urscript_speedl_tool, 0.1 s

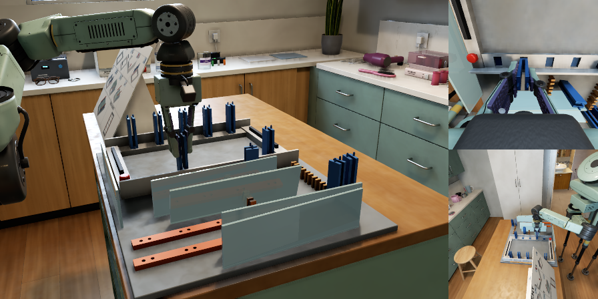R -99 305 796, -1 100 -1, 93 1 37, 18. Base. Camera 405, -1 37 93, 100 3 0

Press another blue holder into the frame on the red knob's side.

speedl(in_tool([-0.002, 0.002, 0.037, 0.00, 0.00, 0.00]), a=5)
rq_move(255)
set_base([0.000, 0.000, 0.00])
